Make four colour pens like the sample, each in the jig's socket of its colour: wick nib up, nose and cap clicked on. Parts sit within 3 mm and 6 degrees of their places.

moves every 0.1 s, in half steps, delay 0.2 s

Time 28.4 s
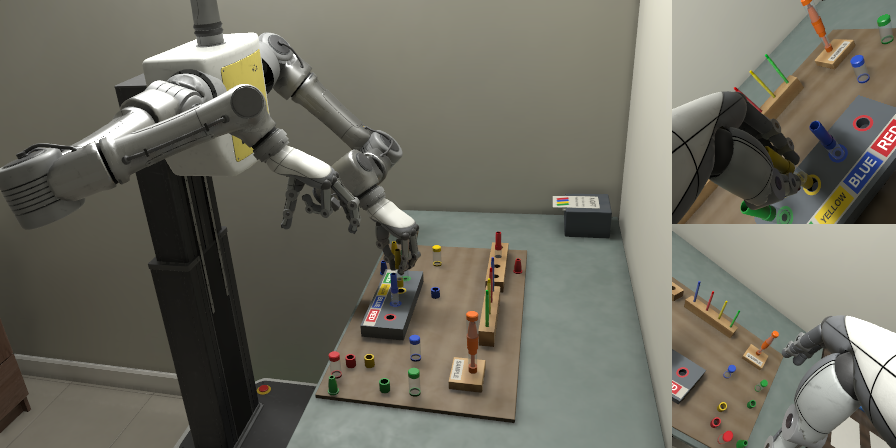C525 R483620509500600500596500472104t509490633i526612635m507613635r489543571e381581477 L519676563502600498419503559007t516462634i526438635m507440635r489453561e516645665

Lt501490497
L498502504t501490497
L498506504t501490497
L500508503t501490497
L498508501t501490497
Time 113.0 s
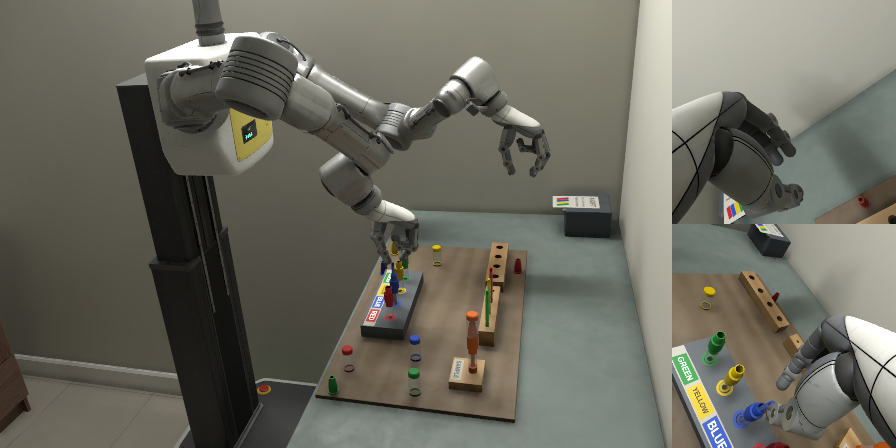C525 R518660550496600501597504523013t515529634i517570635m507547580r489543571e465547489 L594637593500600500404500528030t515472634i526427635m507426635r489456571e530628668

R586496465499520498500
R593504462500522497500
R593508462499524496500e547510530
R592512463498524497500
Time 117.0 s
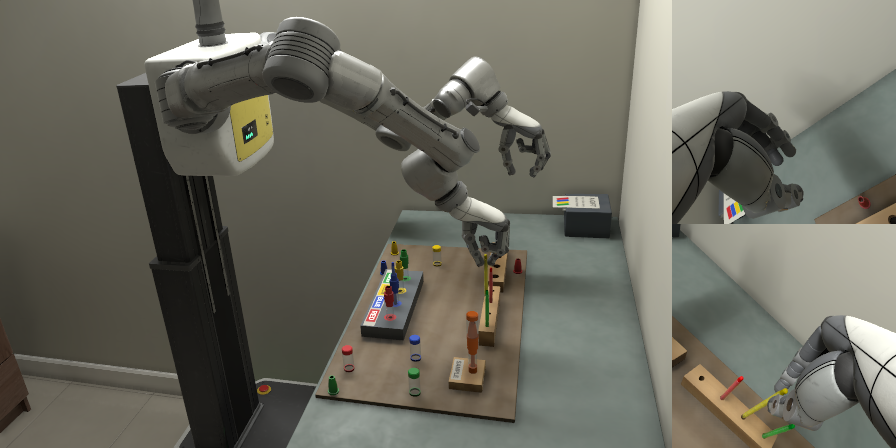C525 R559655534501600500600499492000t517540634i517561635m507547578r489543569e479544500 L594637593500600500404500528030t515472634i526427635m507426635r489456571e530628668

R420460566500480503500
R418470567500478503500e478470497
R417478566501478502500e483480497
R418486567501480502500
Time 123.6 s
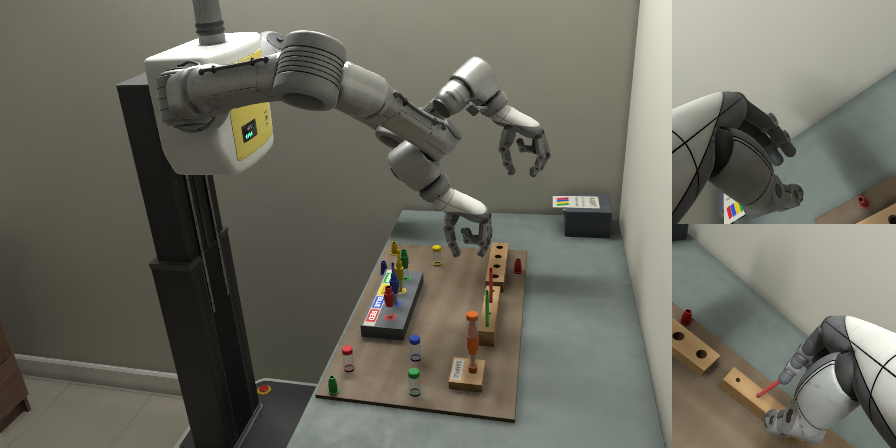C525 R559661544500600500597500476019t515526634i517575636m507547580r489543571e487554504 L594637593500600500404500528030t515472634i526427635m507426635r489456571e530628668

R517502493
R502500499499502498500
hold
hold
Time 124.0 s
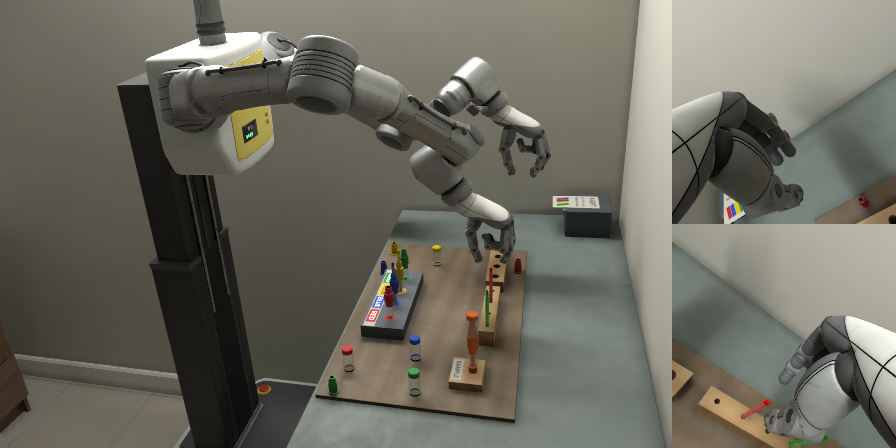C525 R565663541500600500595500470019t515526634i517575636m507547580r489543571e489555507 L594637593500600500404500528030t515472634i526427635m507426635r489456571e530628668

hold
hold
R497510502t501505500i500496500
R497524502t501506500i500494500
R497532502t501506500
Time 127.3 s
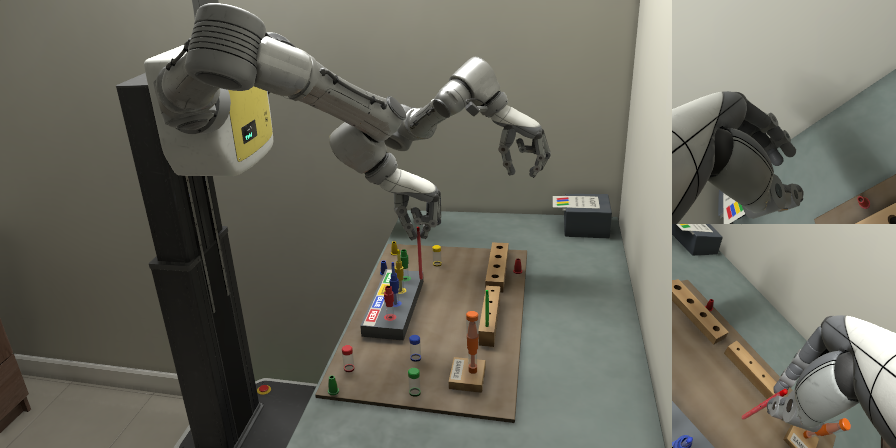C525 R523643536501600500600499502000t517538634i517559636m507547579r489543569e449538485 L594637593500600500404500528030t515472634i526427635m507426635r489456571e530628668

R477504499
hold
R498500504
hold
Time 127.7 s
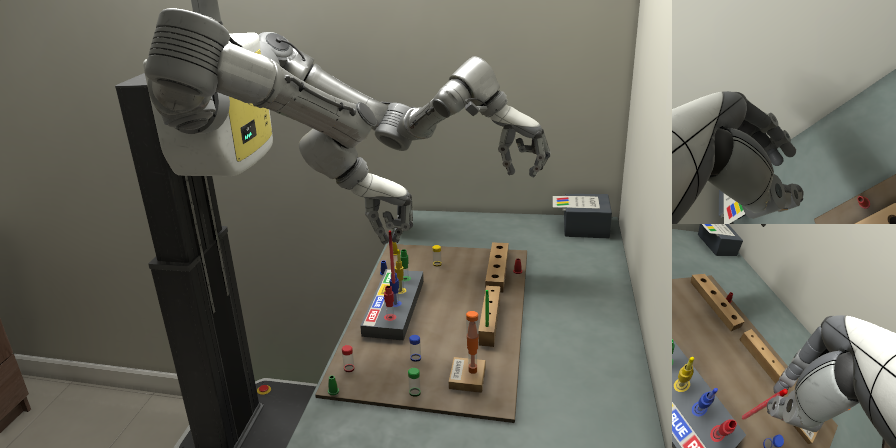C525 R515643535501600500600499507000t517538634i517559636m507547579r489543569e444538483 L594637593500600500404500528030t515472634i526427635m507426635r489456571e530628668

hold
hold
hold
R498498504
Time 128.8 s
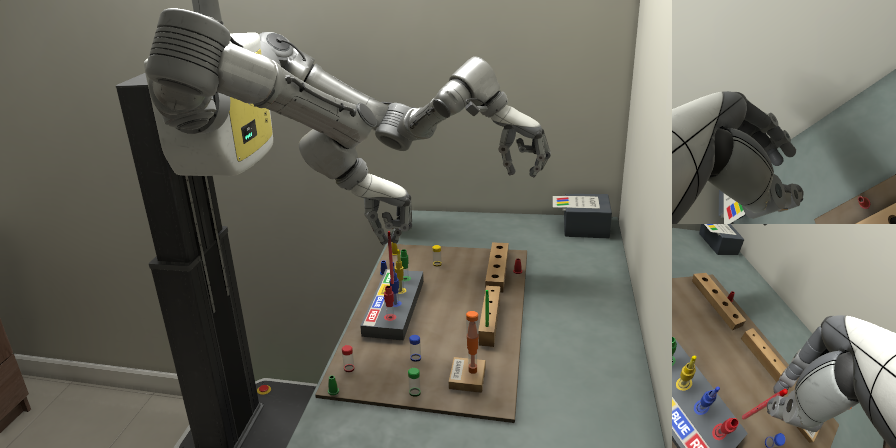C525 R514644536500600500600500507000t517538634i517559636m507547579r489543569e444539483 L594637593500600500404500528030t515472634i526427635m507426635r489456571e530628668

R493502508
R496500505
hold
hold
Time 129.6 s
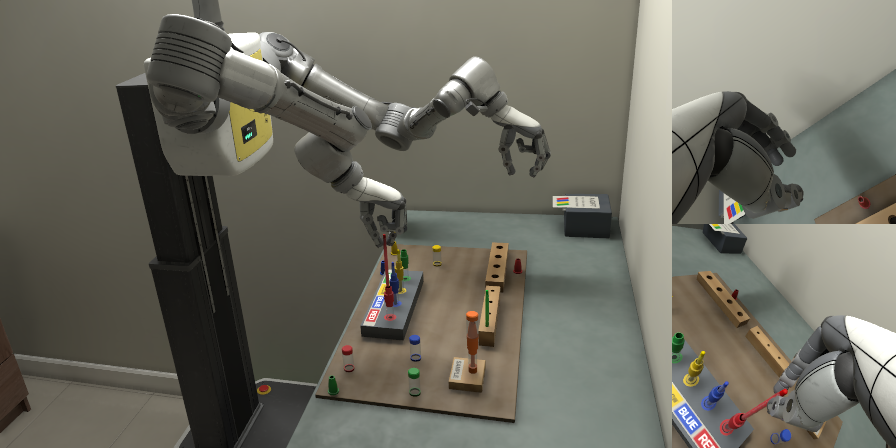C525 R512646537500600500600500507000t517538634i517559636m507547579r489543569e444540482 L594637593500600500404500528030t515472634i526427635m507426635r489456571e530628668

R498506504
hold
hold
hold
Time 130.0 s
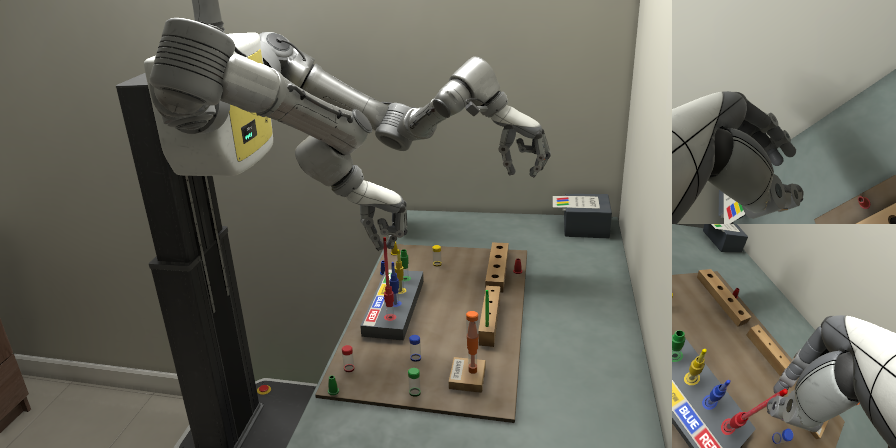C525 R512647537500600500600500507000t517538634i517559636m507547579r489543569e445541482 L594637593500600500404500528030t515472634i526427635m507426635r489456571e530628668

R498506501
R498518501
R497534502
R498546504
R498552504
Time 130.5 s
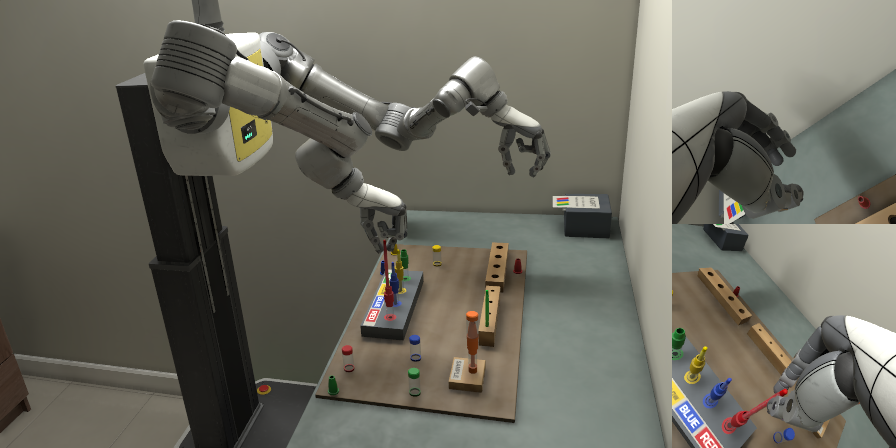C525 R512650537500600500600500507000t517538634i517559636m507547579r489543569e447544482 L594637593500600500404500528030t515472634i526427635m507426635r489456571e530628668

R498550504e530538500
R497538502
R497524502
R498510501
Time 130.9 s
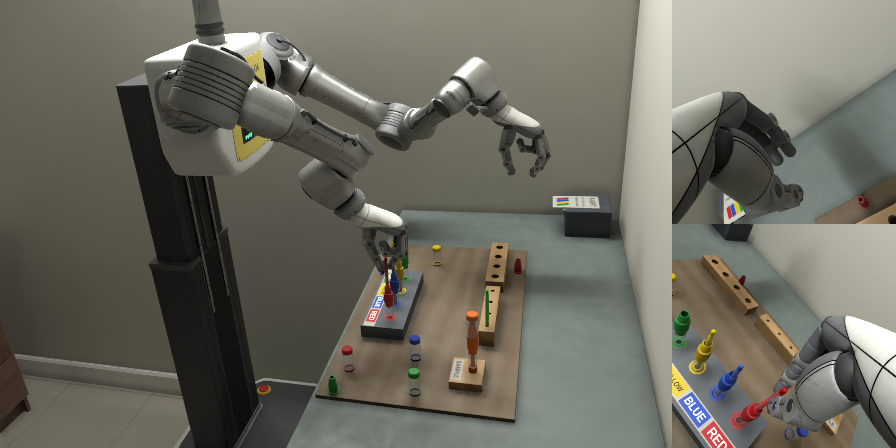C525 R512662537500600500600500507000t517538634i517559636m507547579r489543569e452552481 L594637593500600500404500528030t515472634i526427635m507426635r489456571e530628668

hold
hold
R498502504t500502500i500499500m500500499
R498506504t500501500
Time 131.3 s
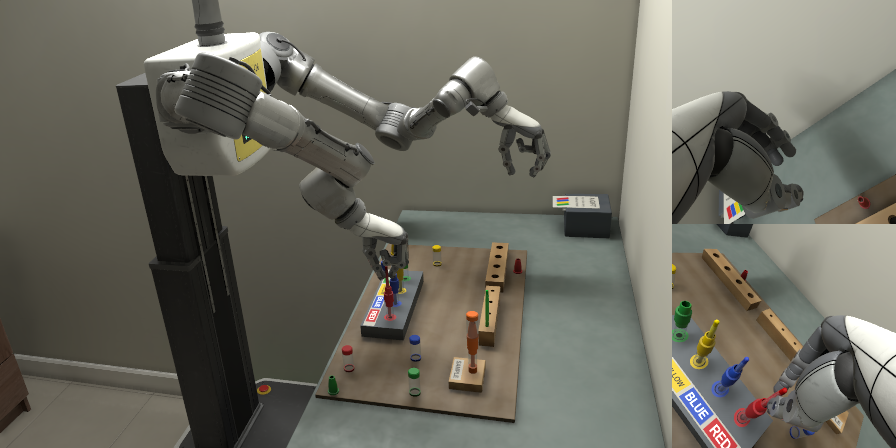C525 R512664537500600500600500507000t517538634i517559636m507547579r489543569e453554481 L594637593500600500404500528030t515472634i526427635m507426635r489456571e530628668

R500508503t500499500i500500499m500500501
R500508503i500501500m500500501
R497508502t500499500
R497504502t500499500i500502500
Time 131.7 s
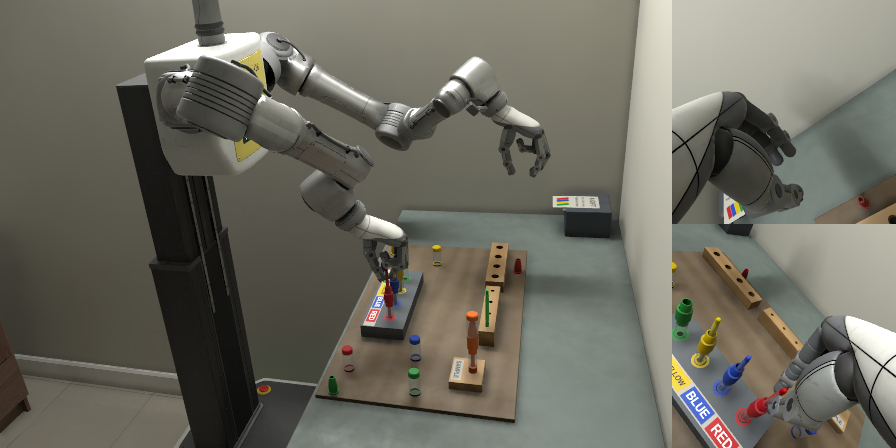C525 R512666537500600500600500506000t516538635i517559636m507547579r489543569e453555481 L594637593500600500404500528030t515472634i526427635m507426635r489456571e530628668

R498488504t499496500i499505500r500500501
R500470503t499493500i499508500m500500501
R503458500t499491500i499510500
R513456498500502500500t498490499i499511499r500500501
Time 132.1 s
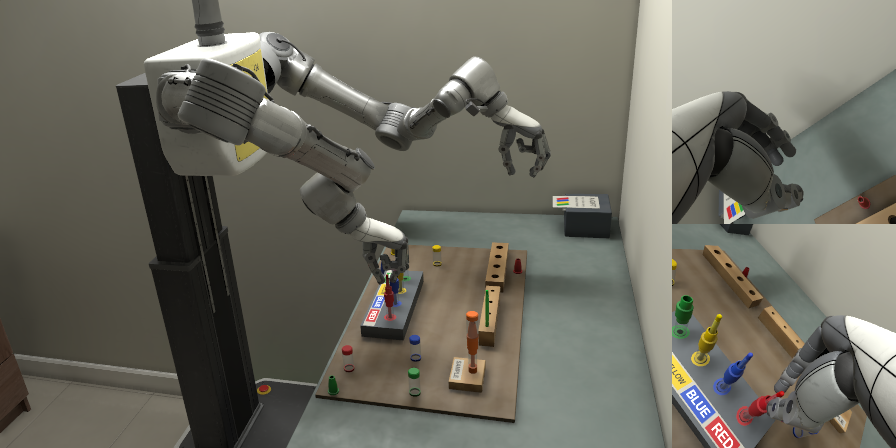C525 R512665537500600500600500506004t516535635i517563636m507547579r489543570e452554481 L594637593500600500404500528030t515472634i526427635m507426635r489456571e530628668

R542468487500506500500t499494500
R572484477500508500500t500498500i500504500e542478524
R592498470500510500500e560486531
R598504468498512501500
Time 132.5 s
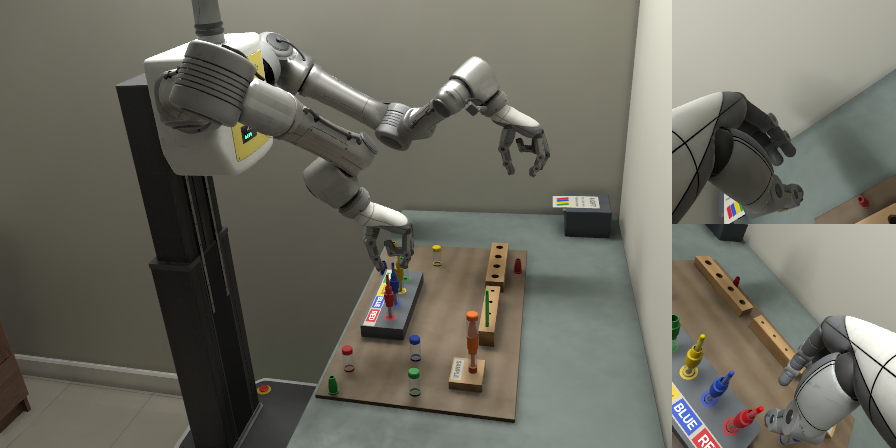C525 R518658534500600500600500504020t514525634i516575635m507547580r489543571e455548483 L594637593501600500404501528030t515472634i526427635m507426635r489456571e530628668

R597508466497512500500
R594510466499512498500
R591512468500512497500
R586512469499510498500
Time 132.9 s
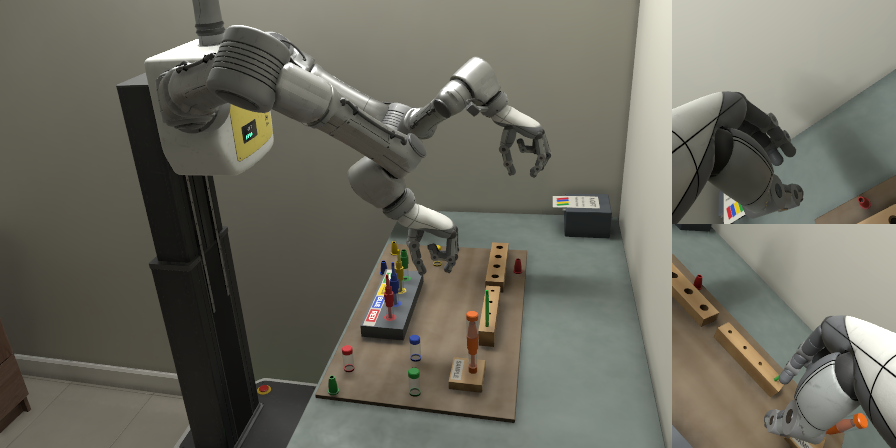C525 R540659527499600500600501495019t514526634i516575636m507547580r489543571e468547491 L594637593500600500404500528030t515472634i526427635m507426635r489456571e530628668

R565510477499508498500
R541506488
R516504495499502498500
hold
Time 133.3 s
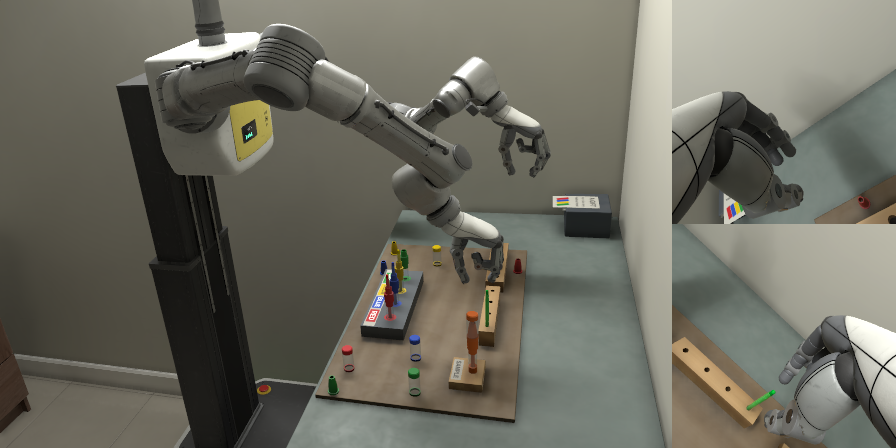C525 R557662521499600500599501488019t514526634i516575636m507547580r489543571e478550497 L594637593500600500404500528030t515472634i526427635m507426635r489456571e530628668

hold
hold
R495512504t501503500i500498500
R495526504t501507500i500495500
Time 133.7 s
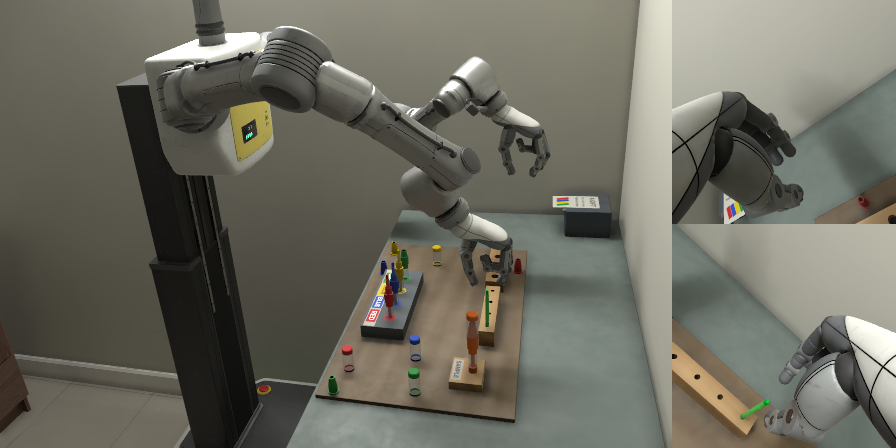C525 R559662520500600500599500488019t514526634i516575636m507547580r489543571e478550497 L594637593500600500404500528030t515472634i526427635m507426635r489456571e530628668

R497534502i500495500
R498534504t501505500i500494500
R496528505t501505500i500494500
R497518502i501494500
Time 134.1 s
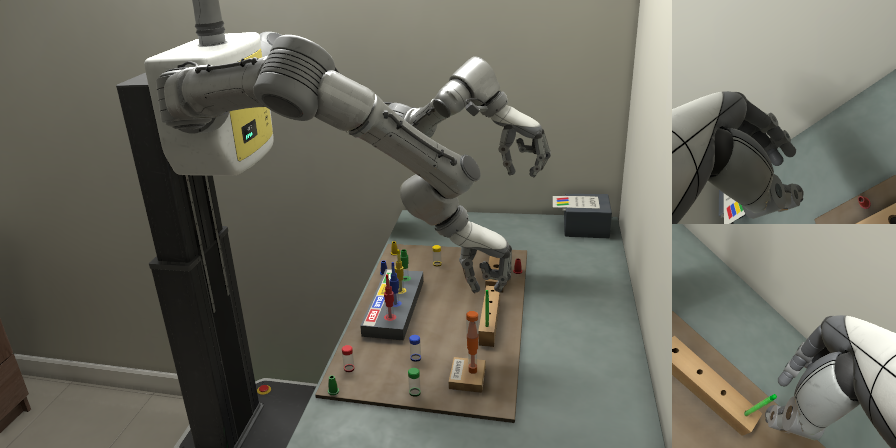C525 R559668520500600500599500488011t515532634i517571636m507547580r489543571e480556497 L594637593500600500404500528030t515472634i526427635m507426635r489456571e530628668

R497508502t501504500i501494500
Rt501504500i501494500
Rt501504500i500494500
Rt501504500i500494500
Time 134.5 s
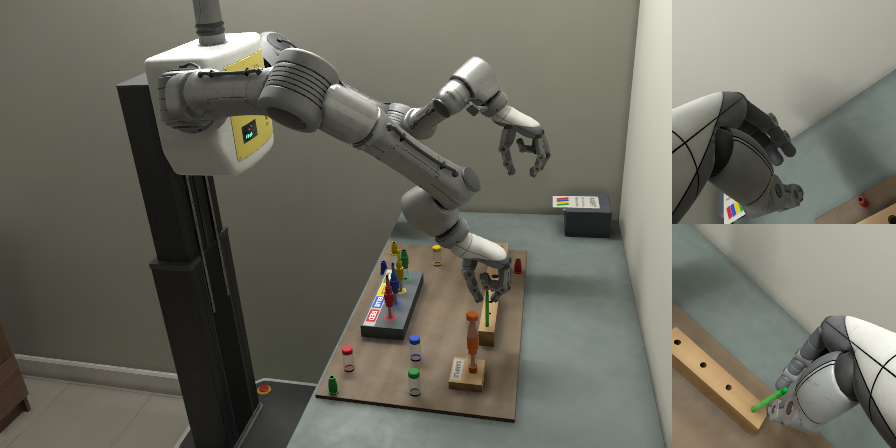C525 R559672520500600500599500488002t516537634i517563636m507547580r489543571e480558497 L594637593500600500404500528030t515472634i526427635m507426635r489456571e530628668

Rt500501500
Rt500502499i500497498m500500499
Rr500500499
Rt500502499i500499499m500500498
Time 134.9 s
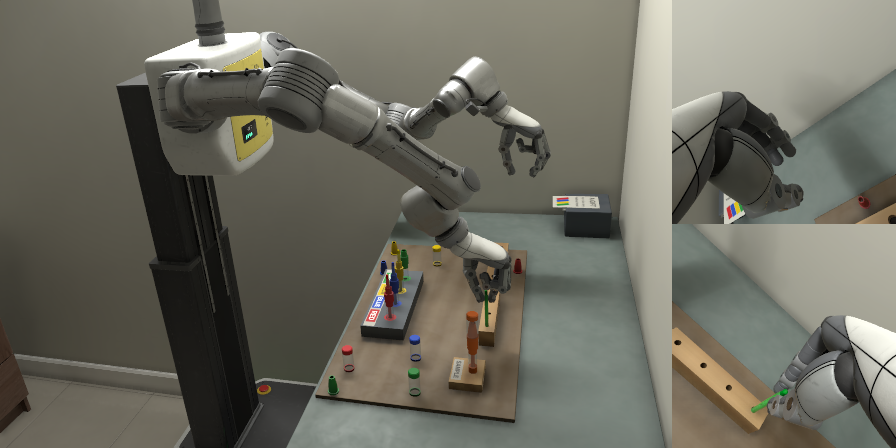C525 R559672520500600500599500488000t517539635i517559637m507547580r489543571e480558497 L594637593500600500404500528030t515472634i526427635m507426635r489456571e530628668

Rr500500498
hold
R497494502
R497484502
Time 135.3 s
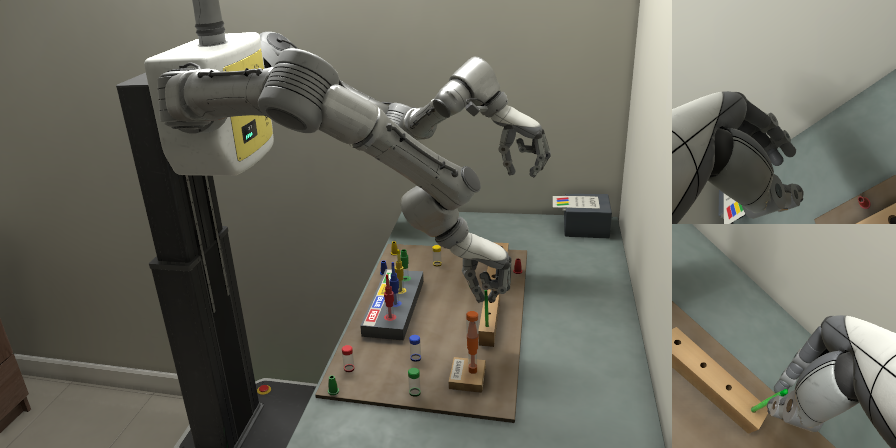C525 R558672520500600500599500488000t517539634i517560636m507547578r489543569e480558497 L594637593500600500404500528030t515472634i526427635m507426635r489456571e530628668

R498470504
R498460504
R495452506
R489444515500498500500
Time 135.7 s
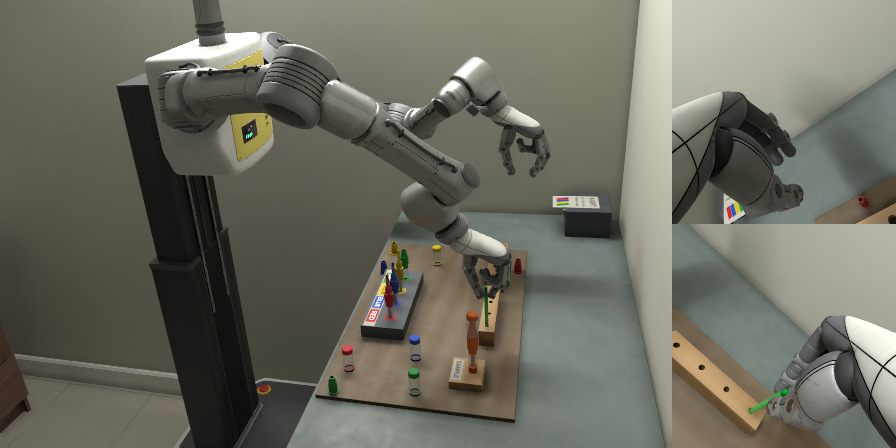C525 R559668520500600500599500488000t517539634i517560636m507547578r489543569e479554496 L594637593500600500404500528030t515472634i526427635m507426635r489456571e530628668

R481438529500496500500
R467442554500494500500
R455448577500494500500
R448456588500492503500
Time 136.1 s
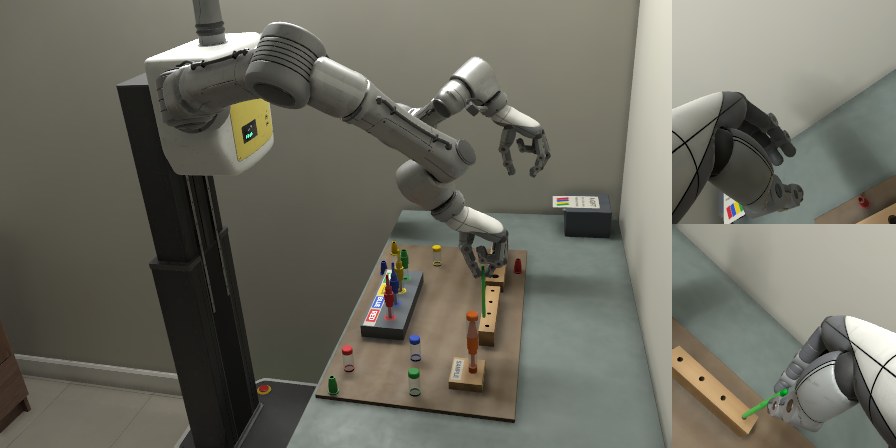C525 R556656524501600500599499490000t517539634i517560636m507547578r489543569e474545496 L594637593500600500404500528030t515472634i526427635m507426635r489456571e530628668

R447462591500490503500
R446472592501490502500e510480517
R446478592500490500500
R446480592500490500500
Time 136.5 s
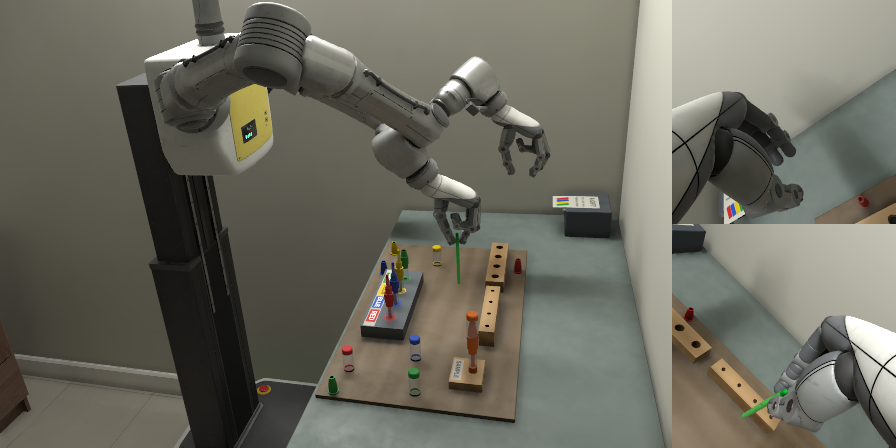C525 R545647542501600500600499496000t517539634i517560636m507547578r489543569e473539497 L594637593500600500404500528030t515472634i526427635m507426635r489456571e530628668

R444484593500492503500
R446492592500492503500
R449498587500492500500
R461502566500494500500e535504531
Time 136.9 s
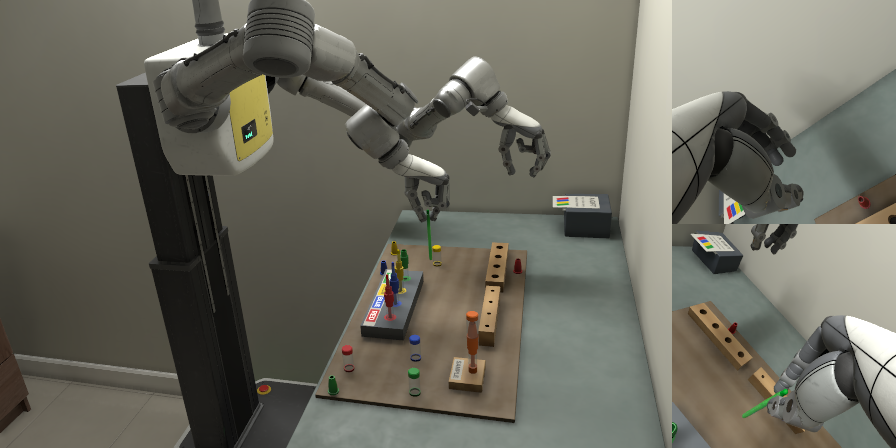C525 R533643562500600499600500503000t517539634i517560636m507547578r489543569e478537502 L594637593500600500404500528030t515472634i526427635m507426635r489456571e530628668

R475502540
R487500519501498502500
hold
hold
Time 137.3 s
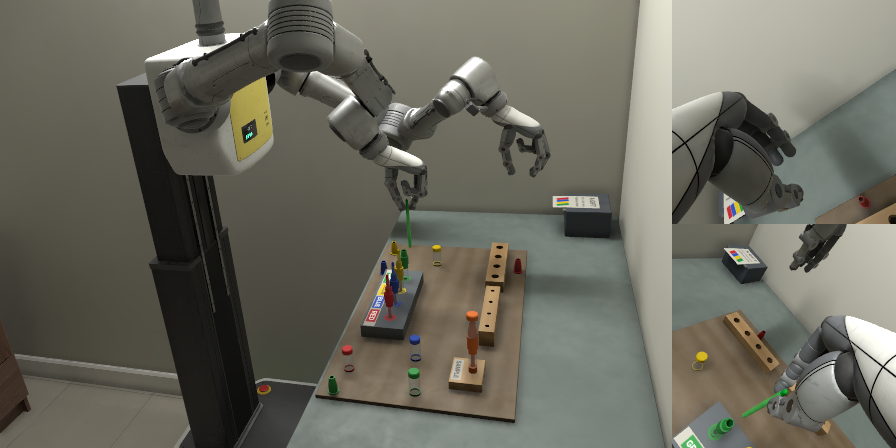C525 R526643574500600499600500506000t517539634i517560636m507547578r489543569e483538507 L594637593500600500404500528030t515472634i526427635m507426635r489456571e530628668

hold
hold
hold
R494502505
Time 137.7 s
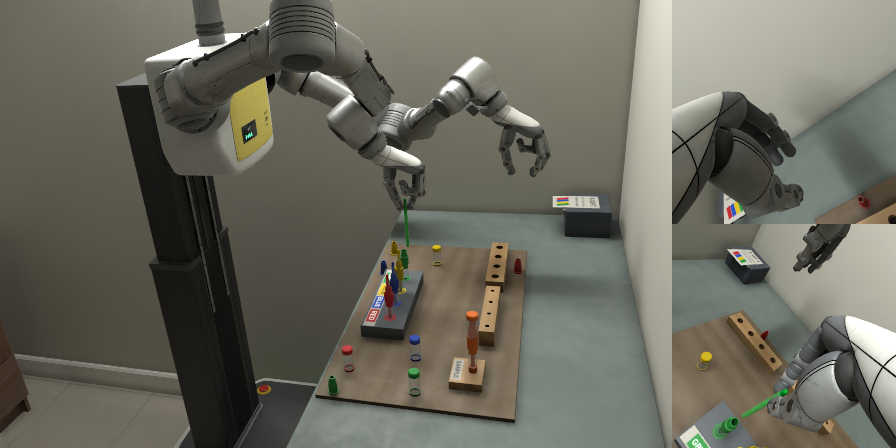C525 R526643574500600500600500507000t517539634i517560636m507547578r489543569e483538507 L594637593500600500404500528030t515472634i526427635m507426635r489456571e530628668

R488506507
R486508508
R486506508
hold
R495500504
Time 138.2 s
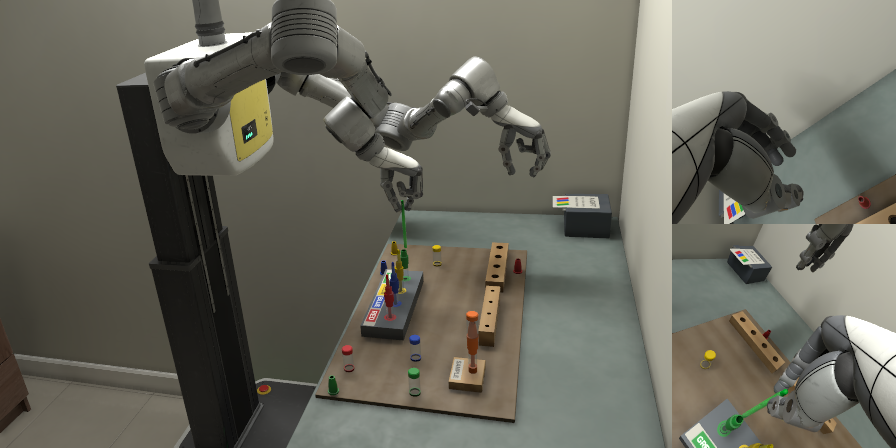C525 R524645575500600500600500507000t517539634i517560636m507547578r489543569e484540507 L594637593500600500404500528030t515472634i526427635m507426635r489456571e530628668

hold
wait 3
R498500501
R500500500
hold
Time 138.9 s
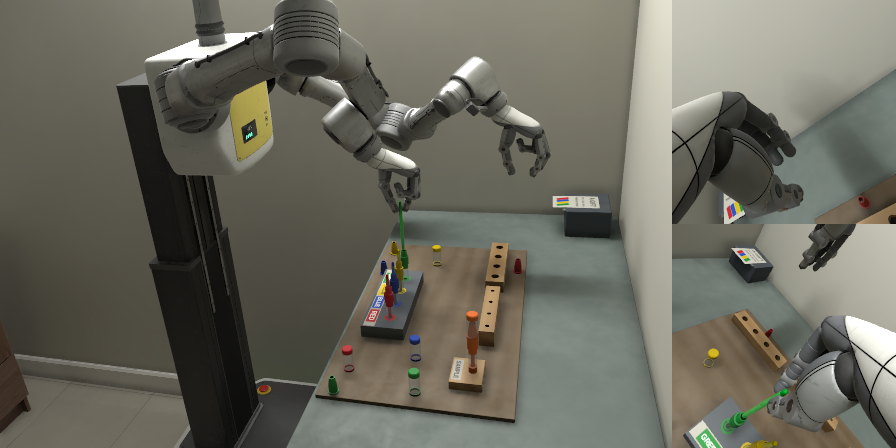C525 R523645576500600500600500507000t517539634i517560636m507547578r489543569e485540508 L594637593500600500404500528030t515472634i526427635m507426635r489456571e530628668

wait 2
R496500501
R496502501
R497506502
R498510501
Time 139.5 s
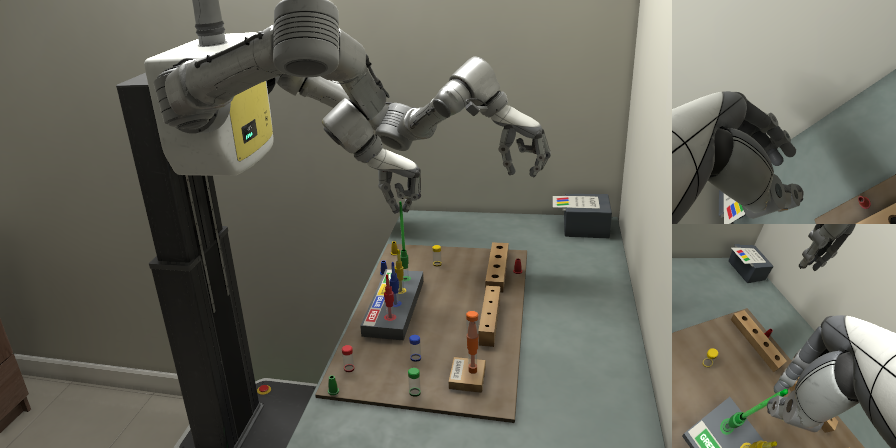C525 R523646575500600500600500507000t517539634i517560636m507547578r489543569e484541507 L594637593500600500404500528030t515472634i526427635m507426635r489456571e530628668

R498506501
hold
R497498502499500498500
hold
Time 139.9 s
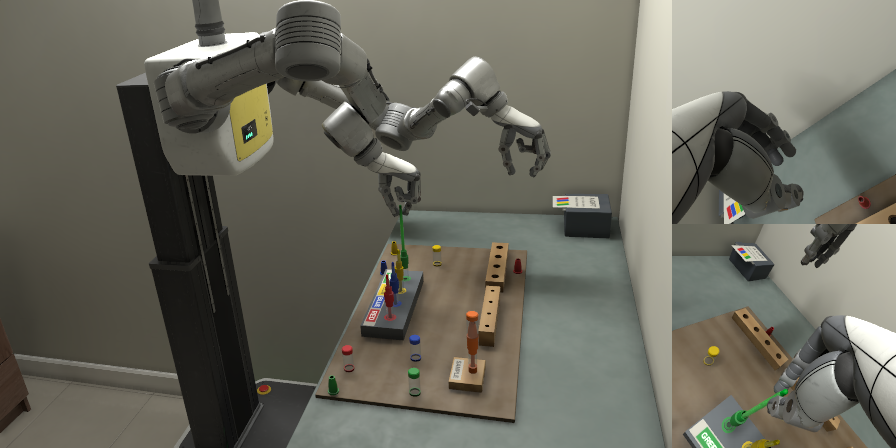C525 R523647575500600500600500507000t517539634i517560636m507547578r489543569e485542507 L594637593500600500404500528030t515472634i526427635m507426635r489456571e530628668

hold
R498508501
R498518501
R500534503
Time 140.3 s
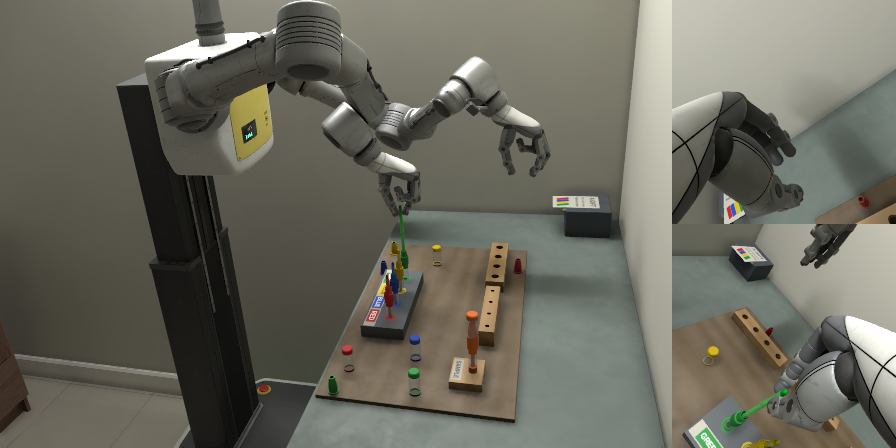C525 R523647575501600500600500507000t517539634i517560636m507547578r489543569e486543507 L594637593500600500404500528030t515472634i526427635m507426635r489456571e530628668

R500548503
R500552503
R497552502
R496538501e512532503
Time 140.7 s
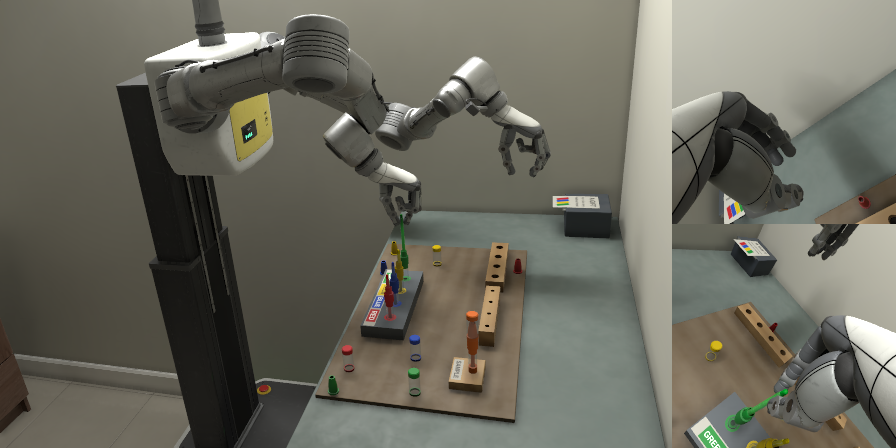C525 R524656576500600500600500507000t517539634i517560636m507547578r489543569e489551508 L594637593500600500404500528030t515472634i526427635m507426635r489456571e530628668

R498522501
R497510502
R497502502
hold
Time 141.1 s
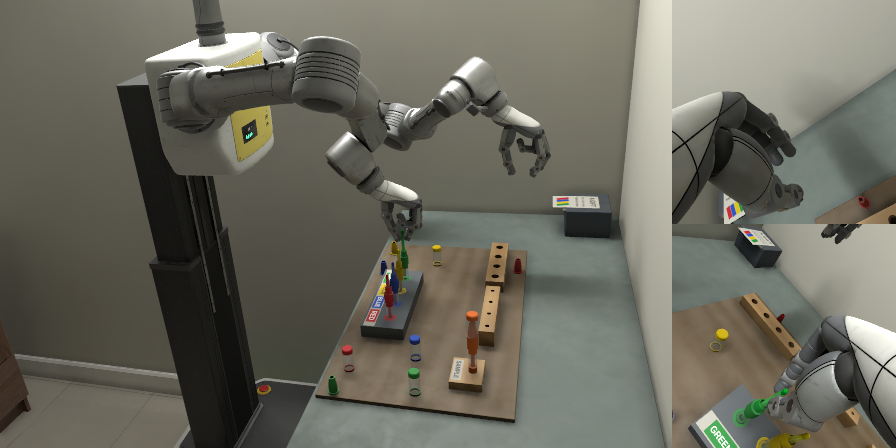C525 R524664576500600500600500507000t517539634i517560636m507547578r489543569e491557508 L594637593500600500404500528030t515472634i526427635m507426635r489456571e530628668

hold
hold
R498502501 L498526487500514500500t500501500i500499500m500499500
R498506501t500501500i500499500 L499552471500528500500t499504500i500495500m500495500
R498508501t500499500i500501500 L500560466500534500500t499506500i500494500m500494500
